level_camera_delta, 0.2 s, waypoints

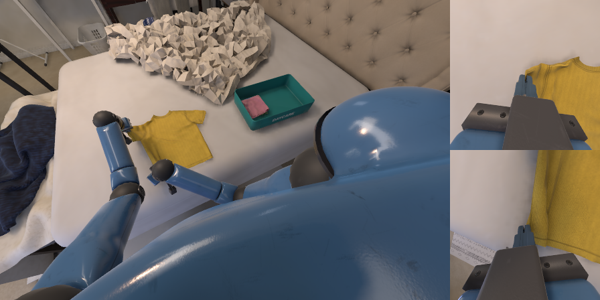R -322 695 233, -47 86 19, 59 15 79, 2. L -523 653 477, -26 86 44, 89 3 46, 3. Base. Camera 735, 0 88 48, 100 0 0

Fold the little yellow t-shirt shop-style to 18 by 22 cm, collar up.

R496504499501499499498 L488512494500500500502
